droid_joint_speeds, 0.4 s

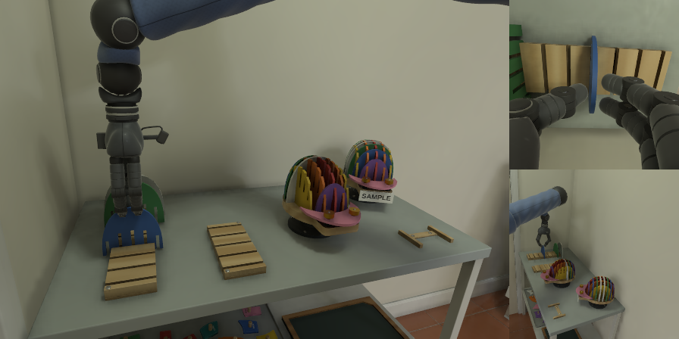R joints 104 -1 -121 72 -63 25 15, 852 149 924, -4 2 -100, -86 50 5, 14, tips 0 -19 176, 15 18 178, -15 17 178. Torso joints 716. Camera 266 432 1216, 62 -72 -32, -75 -66 5

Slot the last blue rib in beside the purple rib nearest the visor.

[-0.01, 0.00, 0.00, 0.00, 0.01, -0.01, 0.00, 0.94, 0.000, 0.009, 0.000, 0.000, -0.009, 0.000, 0.000, -0.013, 0.000, 0.000]
